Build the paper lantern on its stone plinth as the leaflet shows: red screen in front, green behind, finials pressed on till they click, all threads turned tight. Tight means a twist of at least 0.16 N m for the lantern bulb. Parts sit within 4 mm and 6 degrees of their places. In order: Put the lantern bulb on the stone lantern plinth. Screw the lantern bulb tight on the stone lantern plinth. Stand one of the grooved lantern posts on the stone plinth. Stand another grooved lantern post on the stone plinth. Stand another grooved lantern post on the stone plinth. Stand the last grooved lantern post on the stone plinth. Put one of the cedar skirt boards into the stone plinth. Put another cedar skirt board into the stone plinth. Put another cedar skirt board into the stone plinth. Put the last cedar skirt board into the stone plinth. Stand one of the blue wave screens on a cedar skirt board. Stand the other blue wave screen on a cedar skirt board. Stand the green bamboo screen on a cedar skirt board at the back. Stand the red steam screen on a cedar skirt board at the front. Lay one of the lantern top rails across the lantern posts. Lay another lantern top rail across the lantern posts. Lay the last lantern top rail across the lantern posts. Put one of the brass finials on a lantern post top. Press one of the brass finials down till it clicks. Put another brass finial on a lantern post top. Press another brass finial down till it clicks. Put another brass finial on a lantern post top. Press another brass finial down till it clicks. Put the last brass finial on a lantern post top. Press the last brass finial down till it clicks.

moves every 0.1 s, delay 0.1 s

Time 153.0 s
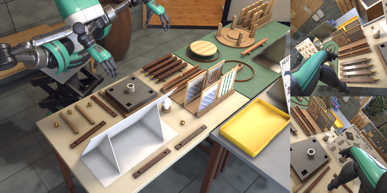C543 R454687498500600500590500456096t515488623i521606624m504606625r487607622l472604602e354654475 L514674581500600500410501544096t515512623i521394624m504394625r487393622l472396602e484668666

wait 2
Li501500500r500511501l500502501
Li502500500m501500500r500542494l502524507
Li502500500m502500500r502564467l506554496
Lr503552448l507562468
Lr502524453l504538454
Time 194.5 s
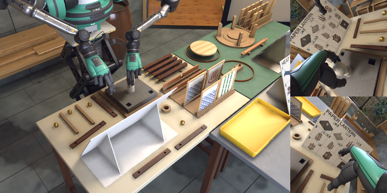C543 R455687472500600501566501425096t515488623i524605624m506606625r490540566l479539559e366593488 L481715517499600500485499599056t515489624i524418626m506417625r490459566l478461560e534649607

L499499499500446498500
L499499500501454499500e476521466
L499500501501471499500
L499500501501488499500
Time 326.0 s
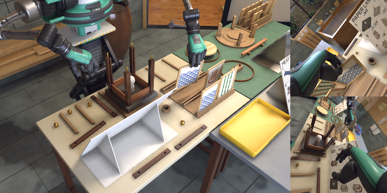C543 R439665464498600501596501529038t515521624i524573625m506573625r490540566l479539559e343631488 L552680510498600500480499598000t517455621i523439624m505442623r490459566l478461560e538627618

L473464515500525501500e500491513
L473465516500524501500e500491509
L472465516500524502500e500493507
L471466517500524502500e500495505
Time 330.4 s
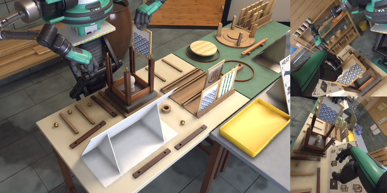C543 R439665464498600501596501529038t515521624i524573625m506573625r490540566l479539559e343631488 L496648529488599492585514550000t517455621i523439624m505442623r490459566l478461560e538625622

hold
L500509500
L500520501
L500531501
L500538500
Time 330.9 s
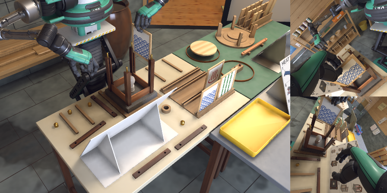C543 R439665464499600501596501529038t515521624i524573625m506573625r490540566l479539559e343631488 L496652530488599492585514551000t517455621i523439624m505442623r490459566l478461560e538626623

L500542500e500511505
L500542501
L500541501
L499540501
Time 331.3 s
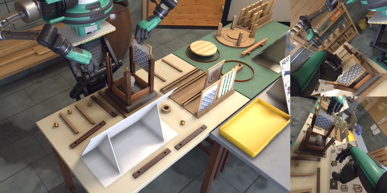C543 R439665464498600501596501529038t515521624i524573625m506573625r490540566l479539559e343631488 L496669530488599492585514550000t517455621i523439624m505442623r490459566l478461560e538631625

L499534500
L500526500500500499500
L500514500
hold
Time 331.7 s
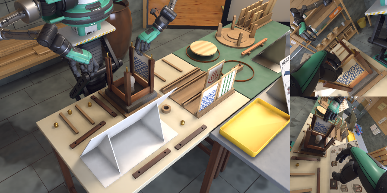C543 R439665464498600501596501529038t515521624i524573625m506573625r490540566l479539559e343631488 L496683530488599492585514550000t517455621i523439624m505442623r490459566l478461560e538637625

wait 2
Lt500492497i500504499m500504499
Lt501500500i500501500m500501500
L500499500t500501500i500499500m500499500
L500498500t500501500i500498500m500498500
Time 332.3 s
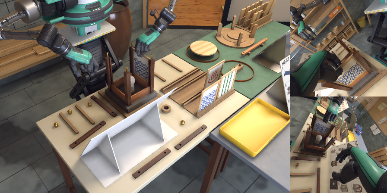C543 R439665464498600501596501529038t515521624i524573625m506573625r490540566l479539559e343631488 L496684530489599492585514550002t518457622i523438625m505441623r490459566l478461560e538637625

L500491500t499501500i500498500m500497500
L501483500t500502500i500497500m500497500e501491501
L506481501500496500500t500503500i500497500m500497500
L513483502501492500500t499508501
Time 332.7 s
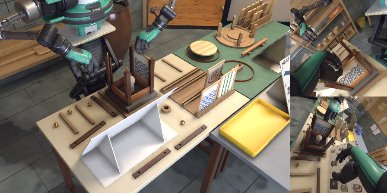C543 R439665464498600501596501529038t515521624i524573625m506573625r490540566l479539559e343631488 L497680530489599492585514551007t518458622i523435625m505438623r490459566l478461560e538636625

L526487504502487500500t498510502m501499501
L538490504502483500500t498510502i501500501m501498502
L547495501502479500500t498508502m501498502
L549499496503477500500t499505501m501498501
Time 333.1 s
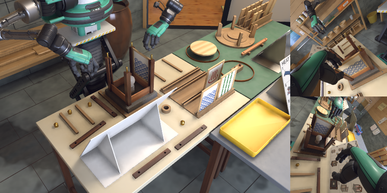C543 R439665464499600501596501529038t515521624i524573625m506573625r490540566l479539559e343631488 L512675531491599492570512571021t516470624i524433626m506435625r490459566l478461560e537633633

L548503491503476499500
L546507487503475499500e500496500
L544511483503475499500t500501500e501496493
L542513479503475499500e502497486
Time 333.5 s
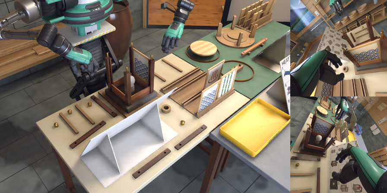C543 R439665464499600501596501529038t515521624i524573625m506573625r490540566l479539559e343631488 L529677527493600493544509589023t515472624i524434626m506434625r490459566l478461560e537632634

L540515476503475499500
L538515473503475499500
L537515470503475499500
L537515468503475498500
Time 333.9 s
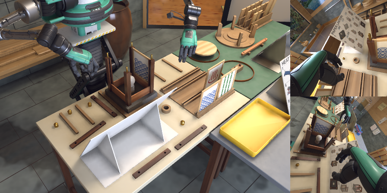C543 R439665464498600501596501529038t515521624i524573625m506573625r490540566l479539559e343631488 L546683517495600496509504599024t515473624i524434626m506434625r490459566l478461560e538631626

L537514467503476498500
L538512466502476498500e495498458
L539512466502476498500e491498454
L539510467502477498500e487500450
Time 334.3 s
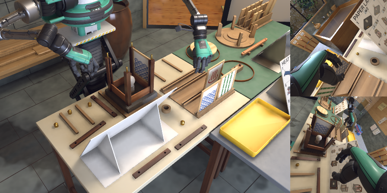C543 R439665464498600501596501529038t515521624i524573625m506573625r490540566l479539559e343631488 L563688503497600499474500597024t515473624i524434626m506434625r490459566l478461560e537632611

L535508471502480498500
L530507477502483498500
L520507485501489499500
L510509493501494499500
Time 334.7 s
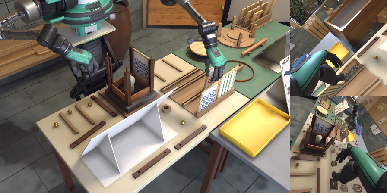C543 R439665464498600501596501529038t515521624i524573625m506573625r490540566l479539559e343631488 L577691493497600502449497586024t515473624i524434626m506434625r490459566l478461560e531633591

L503506498
L500502500500499499500
hold
hold
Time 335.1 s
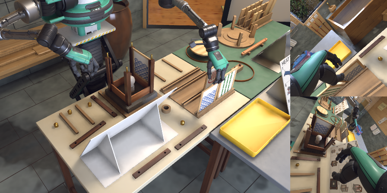C543 R439665464498600501596501529038t515521624i524573625m506573625r490540566l479539559e343631488 L579693492498600502446497584024t515473624i524434626m506434625r490459566l478461560e528634586

L500506499
L500511499
L499517500
L499518500
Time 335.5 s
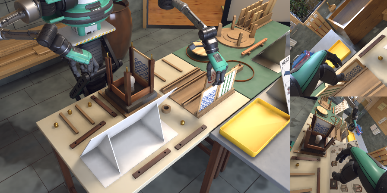C543 R439665464498600501596501529038t515521624i524573625m506573625r490540566l479539559e343631488 L579697491498600502446497584024t515473624i524434626m506434625r490459566l478461560e528636585

L500517500
L500514500
L500508500
hold
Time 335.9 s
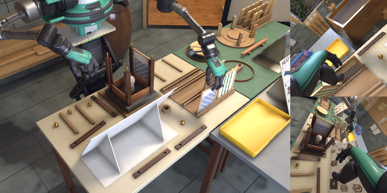C543 R439665464498600501596501529038t515521624i524573625m506573625r490540566l479539559e343631488 L579704492498600502446497584024t515473624i524434626m506434625r490459566l478461560e526639584

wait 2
Lt500493500i498503500m498506499
Lt502486497i498507498m498507497
Lt502485497i498507498m499507497
Lt502485496i499507498m500507497
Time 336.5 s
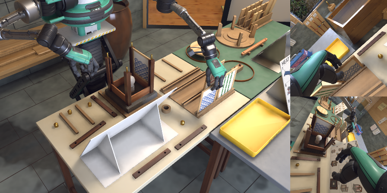C543 R439665464498600501596501529038t515521624i524573625m506573625r490540566l479539559e343631488 L579704491498600502446497584010t516464623i522438625m504440623r490459566l478461560e526640584

Lt502488496i500507497m500507496
Lt502486495m500507497
Lt502486494m500507497
Lt501486494m500507496
Li499507498
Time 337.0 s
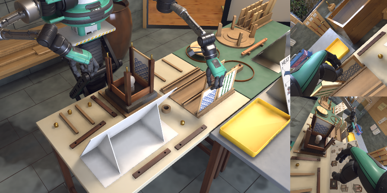C543 R439665464498600501596501529038t515521624i524573625m506573625r490540566l479539559e343631488 L579704491498600502446497584000t517457622i522440624m504443621r490459566l478461560e526640584

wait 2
L500490500
L499481500
L496476499500503500500
L490477498500508500500
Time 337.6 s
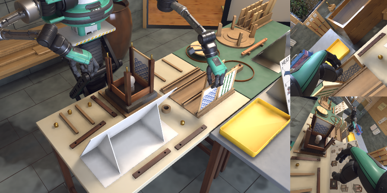C543 R439665464498600501596501529038t515521624i524573625m506573625r490540566l479539559e343631488 L578700491498600502446497584000t517457622i522440624m504443621r490459566l478461560e527638585

L478476496500513500500e507487513
L466475496499517501500e510486516
L458473498499520501500
L454472501499522501500
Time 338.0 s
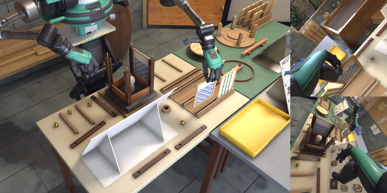C543 R439665464498600501596501529038t515521624i524573625m506573625r490540566l479539559e343630488 L570690490499600502461498592000t517457622i522440624m504443621r490459566l478461560e530633589

L453471504499522501500
L453470506499522501500
L452469508499521501500
L452469509499521502500e504490513
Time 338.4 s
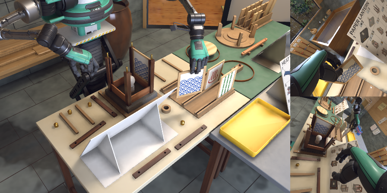C543 R439665464498600501596501529038t515521624i524573625m506573625r490540566l479539559e343630488 L550678491499600501492499600000t517457622i522440624m504443621r490459566l478461560e534629597

L452469511499521502500e503489509
L453469512500521501500
L453469512500521501500
L452469512499520501500
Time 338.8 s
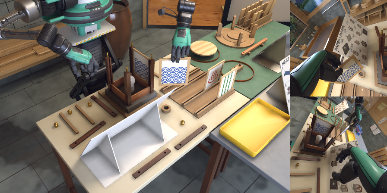C543 R439665464499600501596501529038t515521624i524573625m506573625r490540566l479539559e343630488 L528664496498600500525501597000t517457622i522440624m504444621r490459566l478461560e535624602

L451469512499520501500
L451469511500520501500e498491496
L450469510500519502500e496487491
L449470510500519501500
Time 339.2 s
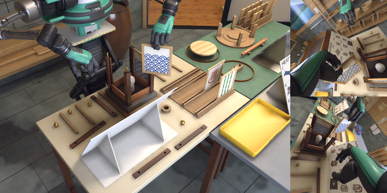C543 R439665464498600501596501529038t515521624i524573625m506573625r490540566l479539559e343630488 L510653500498600499549502587000t517457622i522440624m504444621r490459566l478461560e535622602

L449469509499519501500
L448473508499519501500
L448472505499518501500
L450475503500517501500
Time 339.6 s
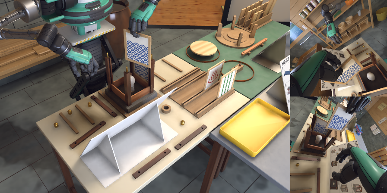C543 R439665464498600501596501529038t515521624i524573625m506573625r490540566l479539559e343630488 L489640504497600499571503571000t517457622i522440624m504444621r490459566l478461560e532617596

Re500500499 L457482501500515501500e487490477
L466490500499513501500
L479501500500508501500
L490506500
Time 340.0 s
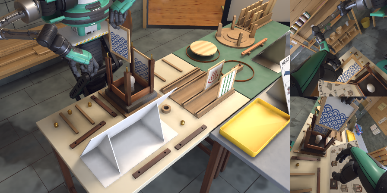C543 R439665464499600501596501529038t515521624i524573625m506573625r490540566l479539559e343630488 L470633505496600499585504553000t517457622i522440624m504444621r490459566l478461560e527614587

L497508500500501500500
L500503500
hold
hold
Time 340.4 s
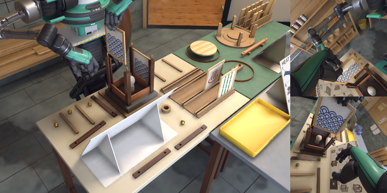C543 R439665464498600501596501529038t515521624i524573625m506573625r490540566l479539559e343630488 L468635505496600499586504550000t517457622i522440624m504444621r490459566l478461560e527615586

L500501500
L501502500501500500500
L501503500502501500500
L500504499502501500500
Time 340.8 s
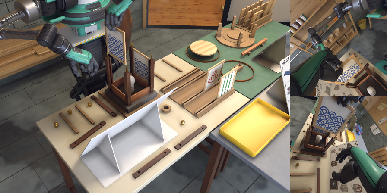C543 R439665464499600501596501529038t515521624i524573625m506573625r490540566l479539559e343630488 L468636505496600500586504550000t517457622i522440624m504444621r490459566l478461560e527615585

L500508500
L500512500
L500514500
L500513500
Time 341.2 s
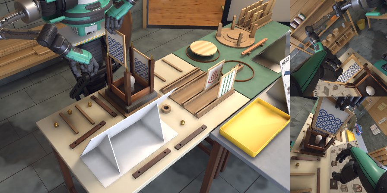C543 R439665464499600501596501529038t515521624i524573625m506573625r490540566l479539559e343630488 L468640504496600502587503549000t517457622i522440624m504444621r490459566l478461560e527617585

L500508501
hold
hold
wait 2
L500501500501500500500
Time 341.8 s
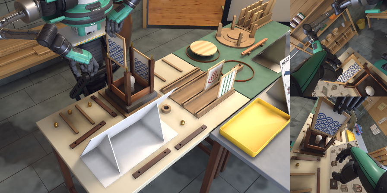C543 R439665464499600501596501529038t515521624i524573625m506573625r490540566l479539559e343630488 L468643505496600502587503550000t517457622i522440624m504444621r490459566l478461560e527619585

L500504500
L499507500
L500508500
L500507500e501500502
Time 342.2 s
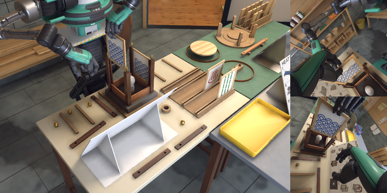C543 R439665464498600501596501529038t515521624i524573625m506573625r490540566l479539559e343630488 L467645505496600502587502550000t517457622i522440624m504444621r490459566l478461560e527620585

Re501502500 L500507500
L500507500
hold
L500501500
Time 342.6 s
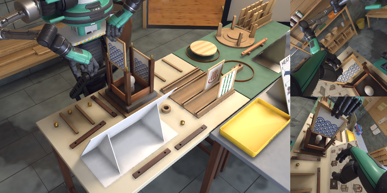C543 R439665464498600501596501529038t515521624i524573625m506573625r490540566l479539559e343630488 L468648504496600502587502550000t517457622i522440624m504444621r490459566l478461560e528620586

hold
hold
L500509500
L500520500
L500531500
